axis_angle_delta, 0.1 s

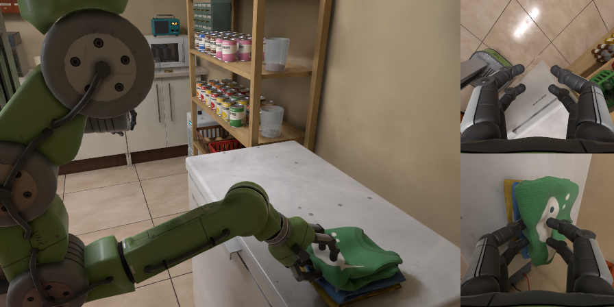R 459 -185 68, 72 2 -70, 70 2 72, 28, tips 18 -22 147, 18 22 147, -18 23 147, -18 -23 147. L 123 592 136, 1 9 -100, 71 71 7, 40, tips 18 28 147, 18 -28 147, -18 -28 147, -18 28 147. Base. Camera 82 -617 560, 33 85 -42, 93 -36 1

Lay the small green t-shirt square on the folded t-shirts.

right position: 0.0 0.0 0.2; gripper: 3.7; thumb: 0.0 -0.6 0.0; index: 0.0 0.3 0.0; middle: 0.0 0.3 0.0; ring: 0.0 -0.2 0.0
left position: 0.0 0.0 0.0; thumb: 0.0 0.0 0.0; index: 0.0 0.0 0.0; middle: 0.0 0.0 0.0; ring: 0.0 0.0 0.0
base: 0.0 0.0 0.0
